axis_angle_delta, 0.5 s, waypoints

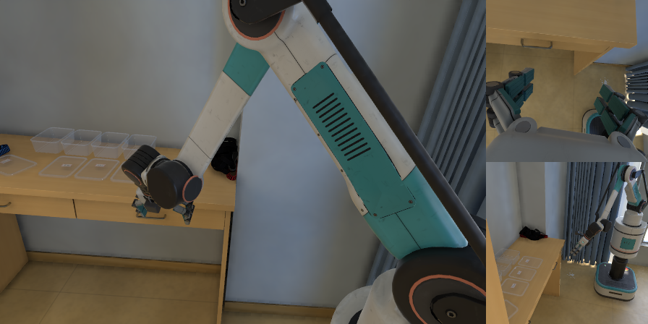R 497 -451 791, -9 -49 -86, -99 16 0, 120. Camera 325 286 1341, -4 -90 -44, -100 0 9

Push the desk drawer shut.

done
